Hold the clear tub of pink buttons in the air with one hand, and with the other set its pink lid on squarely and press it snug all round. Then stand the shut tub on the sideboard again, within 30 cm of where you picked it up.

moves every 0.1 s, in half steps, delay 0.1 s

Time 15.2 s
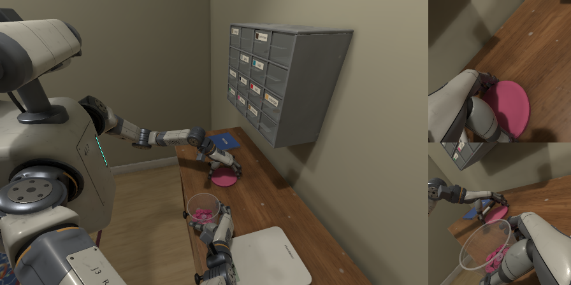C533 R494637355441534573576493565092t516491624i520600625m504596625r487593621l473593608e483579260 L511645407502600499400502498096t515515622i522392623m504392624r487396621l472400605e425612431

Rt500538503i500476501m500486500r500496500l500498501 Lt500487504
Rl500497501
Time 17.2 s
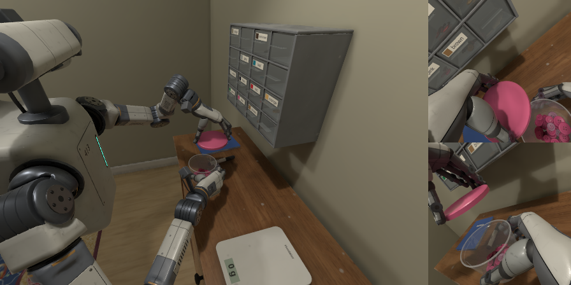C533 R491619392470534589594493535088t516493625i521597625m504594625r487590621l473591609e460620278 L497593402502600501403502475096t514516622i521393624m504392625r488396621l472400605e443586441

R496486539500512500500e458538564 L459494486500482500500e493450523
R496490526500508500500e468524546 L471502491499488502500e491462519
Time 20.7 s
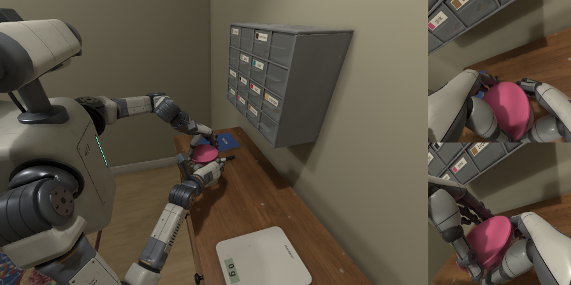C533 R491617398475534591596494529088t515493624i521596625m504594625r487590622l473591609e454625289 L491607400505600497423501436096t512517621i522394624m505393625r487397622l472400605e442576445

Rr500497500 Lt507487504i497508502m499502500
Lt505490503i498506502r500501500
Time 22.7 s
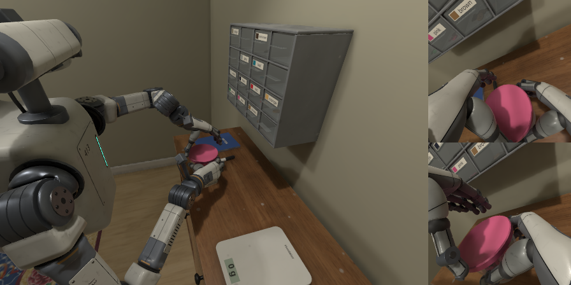C533 R491616398476534591596493528088t516493624i521597625m504594626r487590622l473591609e453625289 L491603400503600497413501451096t515522618i521384618m505384620r487383616l472387596e437571449

L493500499503520500500
L497500500500506500500
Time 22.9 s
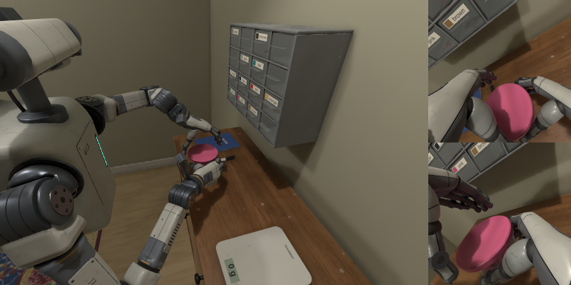C533 R491617398475534591596493528088t516493624i521597625m504594626r487590622l473591609e453625289 L490603400503600498408502462096t515522618i521384618m505384620r487383616l472387596e434570450

hold
hold
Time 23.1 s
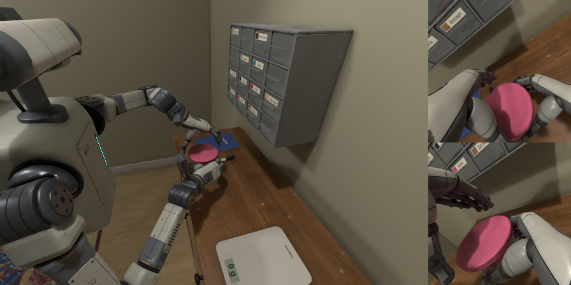C533 R491617398475534591596493528088t516493624i521597625m504594626r487590622l473591609e453625289 L490603400503600497407501463096t515522618i521384618m505384620r487383616l472387596e434570451

L500500500500514500500t500495503i500506504m499506504r500506504l500510507
Rt501532503m499488500 L501502498503528500500t500488506i500512507m499512506r500512506l500516510
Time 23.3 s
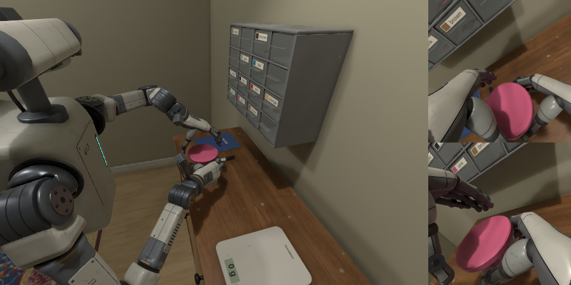C533 R491617398475534591596493528088t516493624i521597625m504594626r487590622l473591609e453625289 L490603400503600497407501464096t515522618i521384618m504384620r487383616l472387596e433570451

L500502500503534500500i500512507m500513505r500512505
L500502500502534501500t500488504i500514504m500513502r500512503l500509504
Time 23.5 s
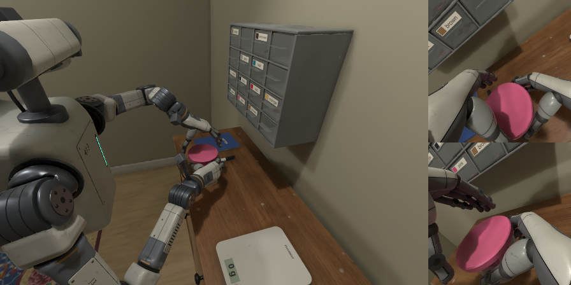C533 R491617398475534591596493528088t516493624i521597625m504594626r487590622l473591609e453625289 L490603399502600498403502476096t515516621i521391623m504391624r487391620l472399604e430570452

L501502498503532500500t500489502i500511501m500511500r500512501
L501502498503532500500m500505500r500505500
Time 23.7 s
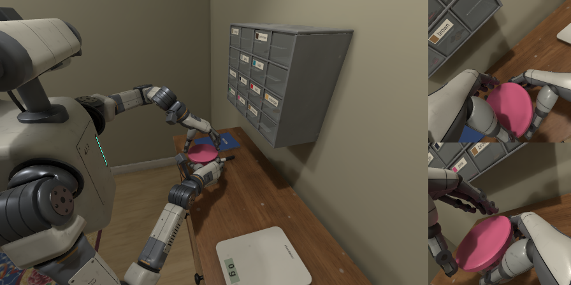C533 R491617398475534591596493528088t516493624i521597625m504594626r487590622l473591609e453625289 L490603399502600498401501489094t515509624i521400625m504399625r487398622l473406607e427570453

L502502501502532501500t500497500i500504500m500505500r500504500
L500502500502532501500t500498500r500502500
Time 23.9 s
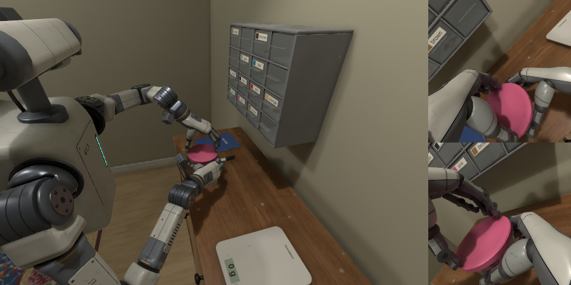C533 R491617398475534591596493528088t516493624i521597625m504594626r487590622l473591609e453625289 L490603399502600499400502501084t515503624i521404625m504403625r487403622l473408608e424570454

L501502498503532500500t500497500i500503500m500502500
L501502498503534500500t500491501i500505500m500502500
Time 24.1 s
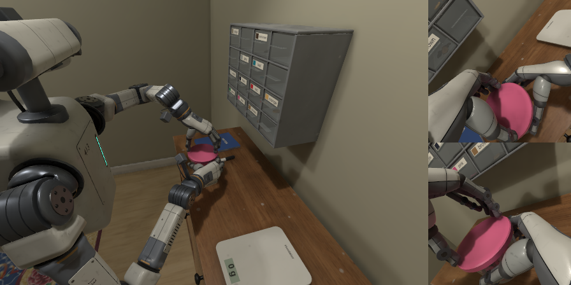C533 R491617398475534591596493528088t516493624i521597625m504594626r487590622l473591609e453625289 L490604399501600500401501513082t515502624i521406625m504405625r487404622l473408608e423570455

L500502500503534500500t500499500i500499500m500500501
L500502500503530500500i500498500
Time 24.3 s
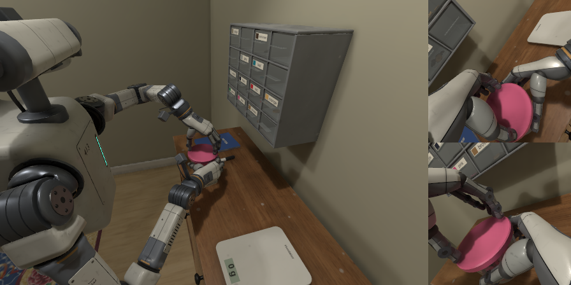C533 R491617398475534591596493528088t516493624i521597625m504594626r487590622l473591609e453625289 L490604399501600500403501526075t515498625i521409625m504406625r487405622l473408608e421570455

L500508500502518501500t500504499
R500498500503500500500e493506505 L500514500500506500500m500500499
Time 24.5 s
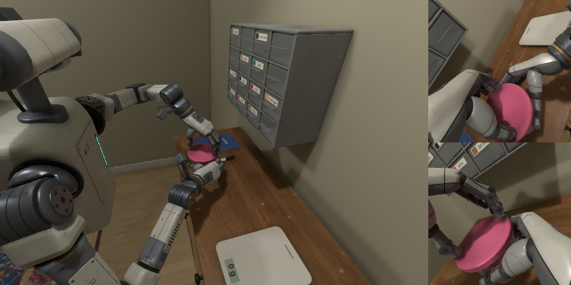C533 R491617398476534591596493528088t516493624i521597625m504594626r487590622l473591609e453625289 L490604399501600501407501536078t515499625i521406625m504405626r487405622l473408608e421570455

R500494500504500501500e488508508 L499518502
R500490500506500500500e489506506 L499520502t500501500
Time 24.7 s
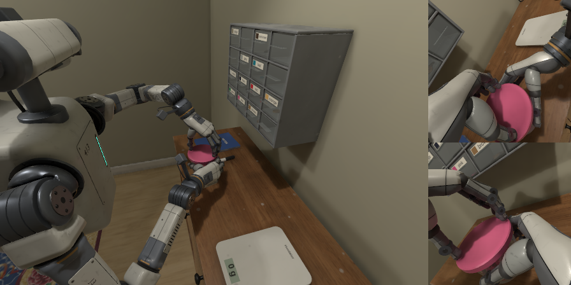C533 R491617398475533591596493528088t515493624i521597625m503594626r487590622l473591609e451626290 L490605399502600501407501537080t516501624i521406625m504406625r487405622l473408608e420571455

R500486500507500501500 L497522500
R499484502509500502500 L497526500t499500500m500499501
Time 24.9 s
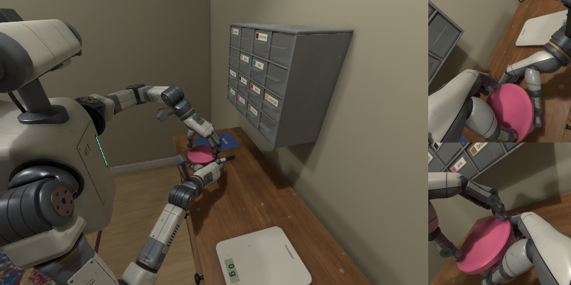C533 R491617398476533591596493528088t512493624i520597625m503594626r487591622l473591609e451627290 L491606399503600501407502537080t516502624i521406625m504407624r487405622l473408608e420571455

R499480502510500501500t507531503i501480501m501488499 L497532500t498499500
R500478500t506537503i501479501m502488499 L496534502e493502502
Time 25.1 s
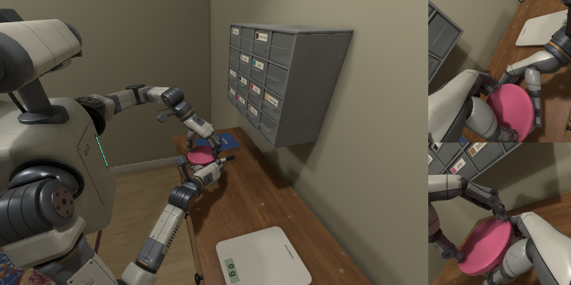C533 R491617399475531592596494527088t509493624i520597625m502595626r486591622l473591609e450627290 L491607399503600501407503537081t517503624i521407625m504408624r487405622l473408608e420572455

R500474500507498498500 L496532502t497497501m500497502
Li500499500
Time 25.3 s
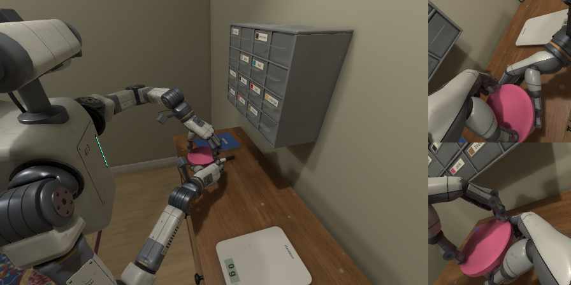C533 R491618398475530592596495527088t507493624i519597625m502595626r486592622l473591609e450627290 L491608399504600500407503537081t517504624i521406625m504408624r487405622l473408608e419571455

R499474502507500498500 Lt496496501
Lt496495500m500496502
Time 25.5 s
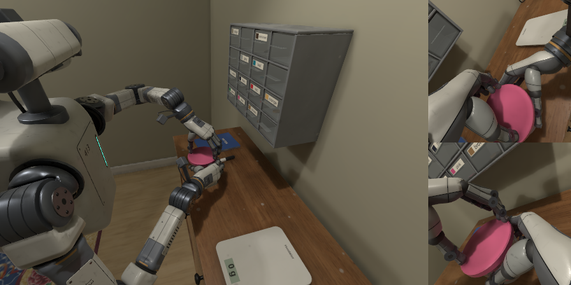C533 R491618399475529592596495527087t506494624i519597625m502595626r486592622l473591609e450627290 L491608399504600500407504537081t517504624i521406625m504408624r487405622l473408608e419571455

Li500499500
R500474500 L495522503t495500501i500493500m500488503r500494500l499494497
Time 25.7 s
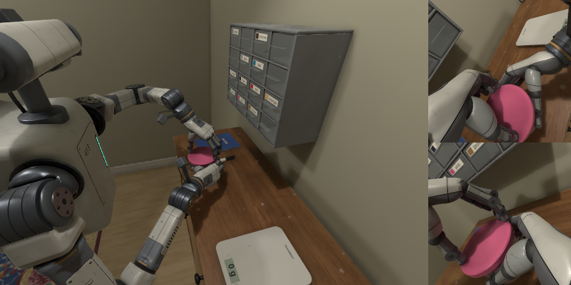C533 R491618399476529593596495527087t506494624i519597625m502595626r486592622l473591609e449627290 L491608399504600500407504537081t516504624i521406625m504408624r487405622l473408608e419571455

R502476501 L496502502t495505500i500488499m500482502r500491500l500494497
R504480501 L496476502t495507499i500489498m500480501l500494497
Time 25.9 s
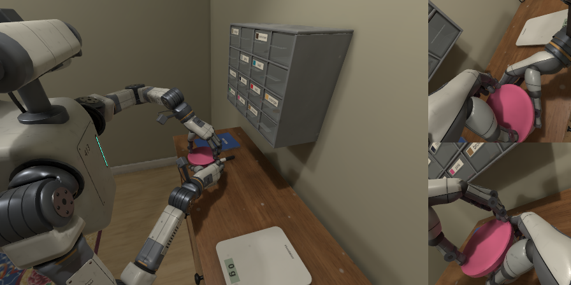C533 R491617399476529593596495527087t506494624i519597625m502595626r486592622l473591609e450627290 L491607399504600501407503537083t516503625i521402625m504407625r487402622l473407608e420570455

R510494504501498498500 L489448506500502503500t497508497i500496499m500480499r500495500l500494497
R519522503495498503500t505536503r501495500 L476426516498502499500t500507497i500501500m500494499l499494497
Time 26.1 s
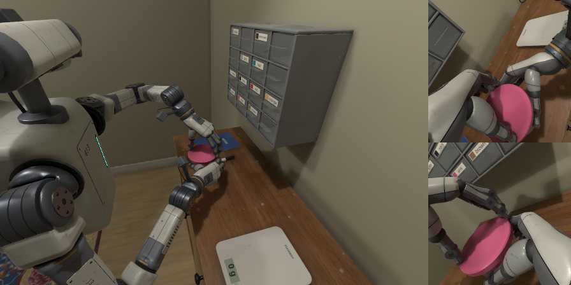C533 R491614399475526593596493527088t511493624i521597625m504595626r487592622l473591609e451627291 L490603399502600501407502537096t512507624i521394624m504391626r487396622l474405607e420568455

R524542505493500505500t500536502i499479501m500488499 L450438533495500490500t502504499m500505500l499494497
R526550507495500506500 L426468549495500485500t503501501m500508501l498494497
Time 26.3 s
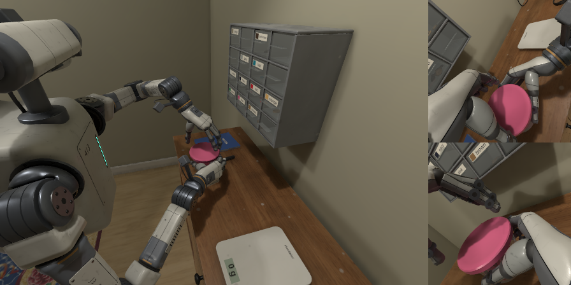C533 R494617400474528593596495528088t513493625i521597625m504595626r488591622l473591609e453626291 L487594402504600500407504537096t512511623i521395624m504387625r487395622l474403606e412565457

R519554506t498536502 L422486551495500485500m500507500l498494497
R514554502 L432490545495500488500t502498501
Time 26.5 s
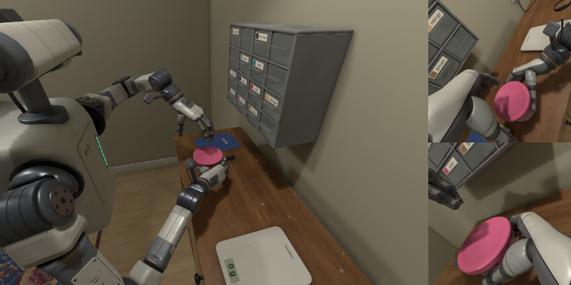C533 R496623401474529592596497528087t512494624i521597625m504595626r488591622l473591609e456625291 L478592408511599498408511537096t514512623i521396624m504393626r487395622l473401605e394562456

R510544501499500502500 L450492533495500490500
R507532501 L462494525497500495500
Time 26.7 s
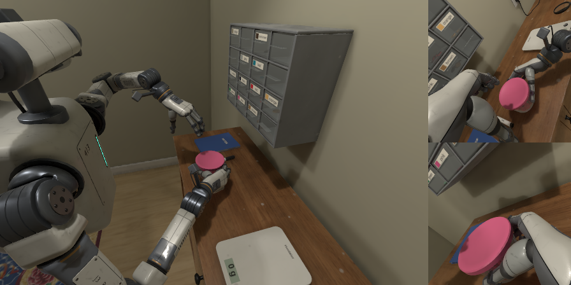C533 R498629401474529592596498528087t511494624i521597625m504595626r488592621l473591609e457625290 L472591412516599496408516536096t515511623i521396624m504395625r487395622l472399604e381558452

R503518500497502500500t499536502 L480498514
hold
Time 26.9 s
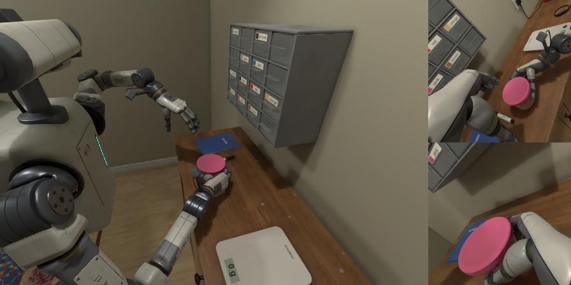C533 R498632401474529592596498528087t511494624i521597625m504595626r488592621l473591609e456625290 L468590414518598495409518536096t515510624i521396624m504396625r487395622l472399604e376556450

R499500502 L500500500500500500500
L500500500
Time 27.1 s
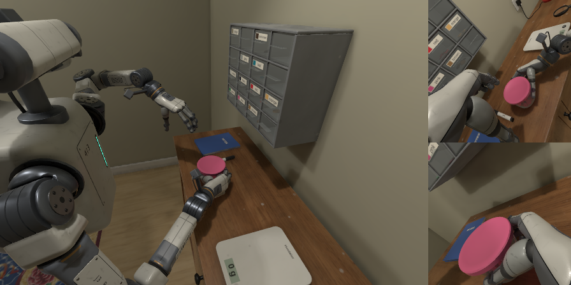C533 R498632401474530592596499528087t510494624i521597625m504595625r488592621l473591609e456625291 L468590414518598495409518536096t515510624i521396624m504396625r487395622l472399604e376556450

hold
hold
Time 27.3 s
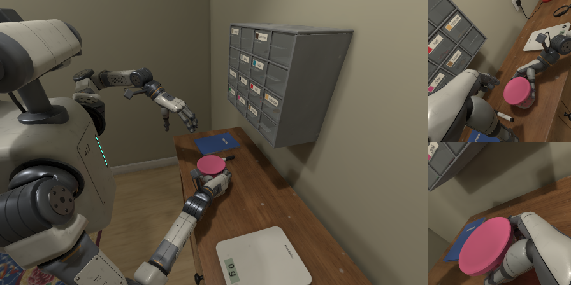C533 R498632401474530592596499527087t509494624i521597625m504595625r488592621l473591609e456625291 L468590414518598495409518536096t515510624i521396624m504395625r487395622l472399604e376556450

R500504500
R498508499496498499500
R500510497
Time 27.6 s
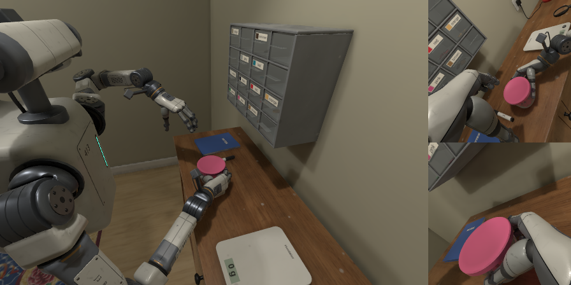C533 R498632401474530592596499528087t509494624i521597625m504595625r488592621l473591609e456625290 L468590414518598495409518536096t515510624i521396624m504395625r487395622l472399604e376556450

R500510497497500497500
R498510499498500499500
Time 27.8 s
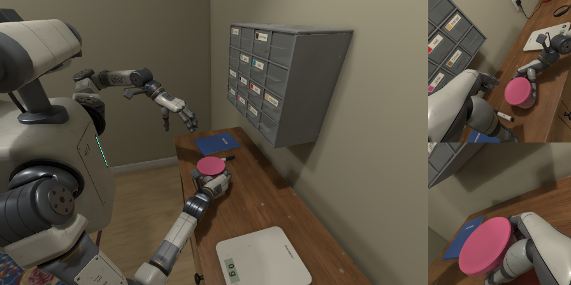C533 R498634401474532591596498528087t509494624i521597625m504595625r488592621l473591609e456625290 L468590414518598495409518536096t515510624i521396624m504395625r487395622l472399604e376556450

R499510502
R502510501t499535502i500479501
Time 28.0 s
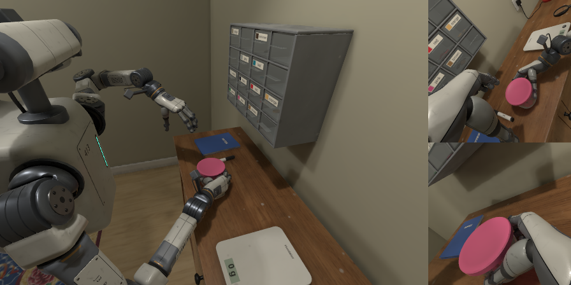C533 R498635401474532591596498528087t509494624i521597625m504595625r488592621l473591609e456625290 L468590414518598495409518536096t515510624i521396624m504395625r487395622l472399604e376556450

R500510500
R500512500
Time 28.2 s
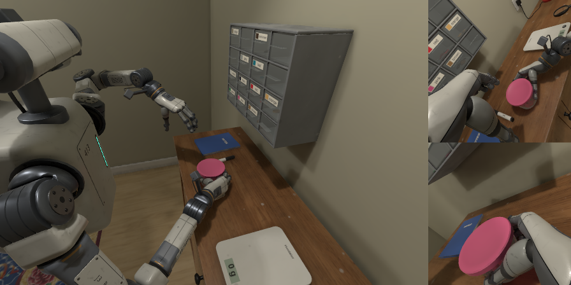C533 R498636401474532591596498528087t509494624i521597625m504595625r488592621l473591609e457624290 L468590414518598495409518536096t515510624i521396624m504395625r487395622l472399604e376556450

R500500500
hold
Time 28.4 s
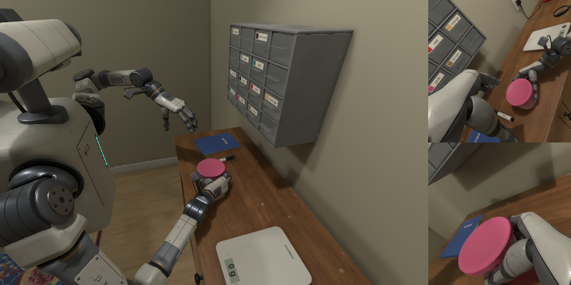C533 R498636401474532591596498528087t510494624i521597625m504595625r488592621l473591609e457624290 L468590414518598495409518536096t515510624i521396624m504395625r487395622l472399604e376556450

hold
hold
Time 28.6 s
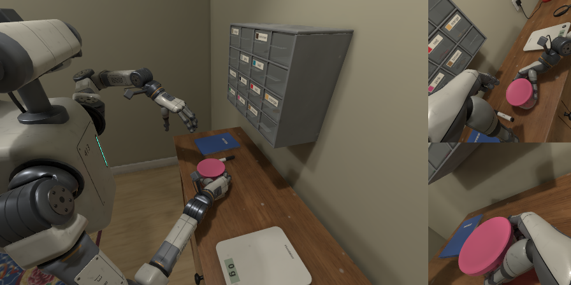C533 R498636401474532591596498528087t509494624i521597625m504595625r488592621l473591609e457625290 L468590414518598495409518536096t515510624i521396624m504395625r487395622l472399604e376556450

hold
hold
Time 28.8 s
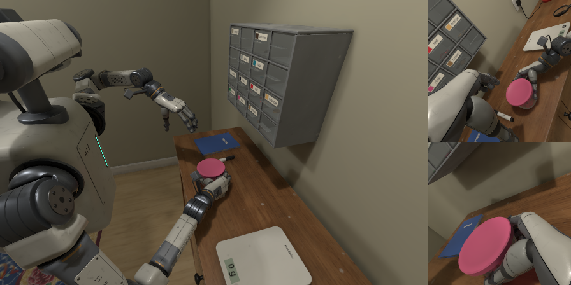C533 R498636401474532591596498528087t509494624i521597625m504595625r488592621l473591609e457625290 L468590414518598495409518536096t515510624i521396624m504395625r487395622l472399604e376556450

Rt499524503i499485502m500491500r500496500
Rt500507502i500496501m500497500r500499500
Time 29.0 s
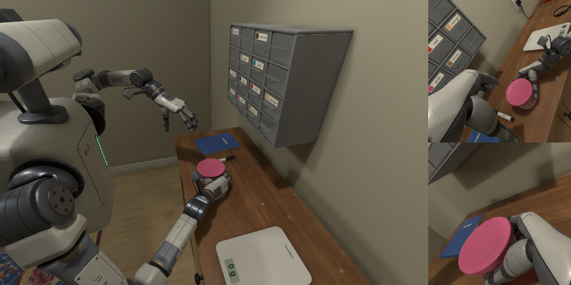C533 R498636401474532591596498528087t509494624i521597625m504595625r488592621l473591609e457625290 L468590414518598495409518536096t515510624i521396624m504395625r487395622l472399604e376556450

Rt500499500i500501500m500501500r500501500l500501500
Rt500497499i500503500m500503500r500503500l500503499
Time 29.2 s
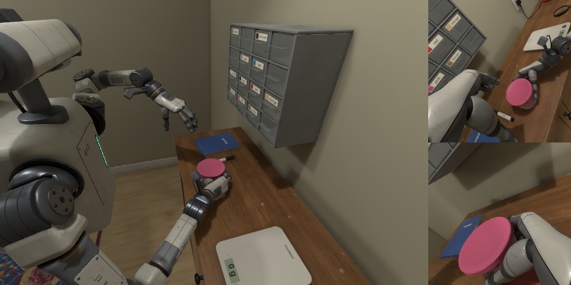C533 R498636401474532591596498528090t509492624i521598625m504596626r488593621l473591609e457625290 L468590414518598495409518536096t515510624i521396624m504395625r487395622l472399604e376556450

Rt500497499i500505500m500506500r500505500l500506498
Rt503487493i500516493m500515496r500517497l500517491
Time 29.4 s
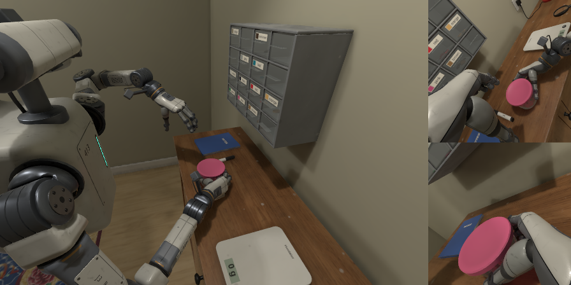C533 R498636401474532591596498528095t509490623i521601625m504598626r488595621l472593608e456625290 L468590414518598495409518536096t515510624i521396624m504395625r487395622l472399604e376556450

Rt502483490i500516492m500517494r500518496
Rt504489494i500510494m500512495r500516496
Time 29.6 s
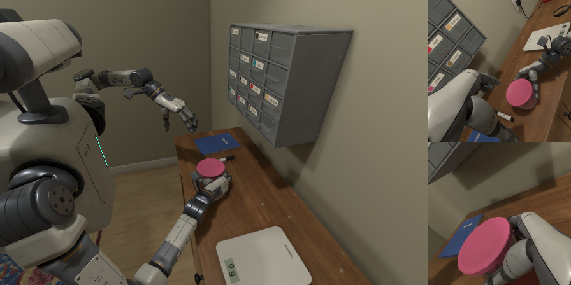C533 R498636401474532591596498528096t511483620i521609623m504607624r488604620l472602604e456625290 L468590414518598495409518536096t515510624i521396624m504395625r487395622l472399604e376556450

Rt503500500i500503497m500504498r500507498l500505497
Rt498505503i500501499l499504497
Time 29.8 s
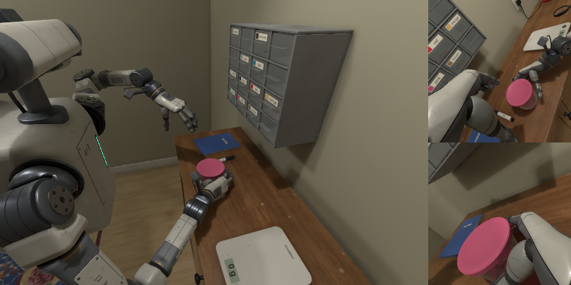C533 R498636401474532591596498528096t513475615i521613621m504615620r487614618l472608599e456625290 L468590414518598495409518536096t515510624i521396624m504395625r487395622l472399604e376556450

R501498496t501504502i500501498
R504492483t500501501i500502498
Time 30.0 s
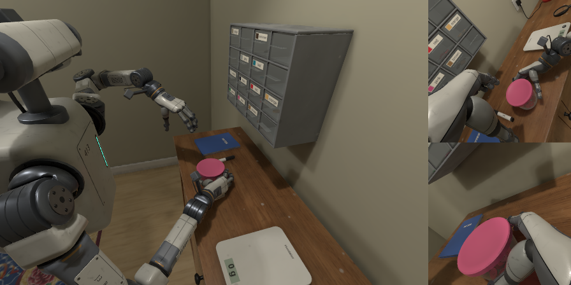C533 R498636401474532591596498528096t512480618i521611622m504614620r487615617l472610599e457624290 L468590414518598495409518536096t515510624i521396624m504395625r487395622l472399604e376556450

R509486465t503500500i500503497
R514480446i500503497
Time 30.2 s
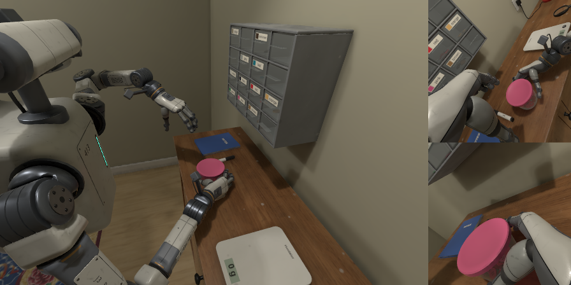C533 R499634398474532591596498528096t513480619i521610622m504614620r487615617l472611598e457623286 L468590414518598495409518536096t515510624i521396624m504395625r487395622l472399604e376556450

R521472433i500504497
R523458425i500504497
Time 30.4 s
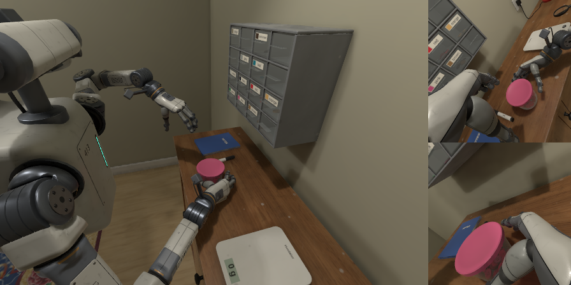C533 R501632392474532591596498528096t515480619i521610622m504614620r487615617l472611598e459620279 L468590414518598495409518536096t515510624i521396624m504395625r487395622l472399604e376556450

R520450425i500504497
R516454435l500501499
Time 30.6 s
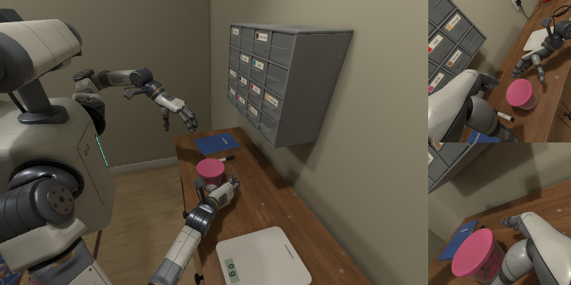C533 R503627383474532591596498528096t515480619i520610622m504614620r487615617l472611598e462615271 L468590414518598495409518536096t515510624i521396624m504395625r487395622l472399604e376556450

R514466454i501504497
R507484477i501504497
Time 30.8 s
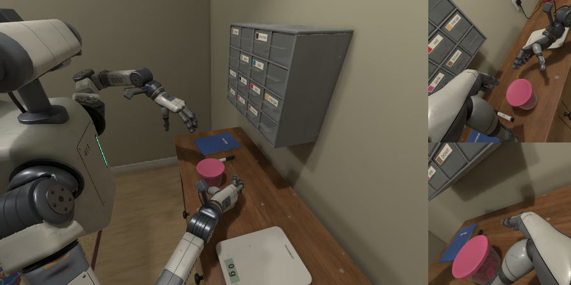C533 R505623376474533591596498528096t515480619i520610622m504614620r487615617l472610598e463611265 L468590414518598495409518536096t515510624i521396624m504395625r487395622l472399604e376556450

Ri501504497l500503498
R500500500i500504497
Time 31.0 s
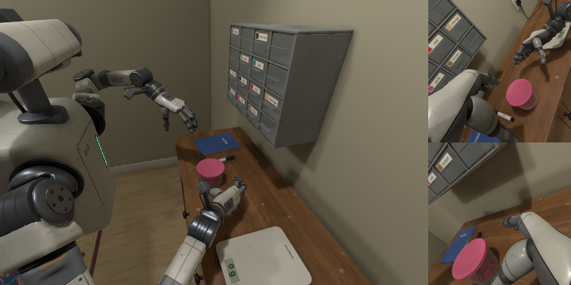C533 R506621375474532591596499528096t515480619i521610622m504614620r487615617l472609599e464610264 L468590414518598495409518536096t515510624i521396624m504395625r487395622l472399604e376556450

Ri500504497
R500500500i500504497l500501500
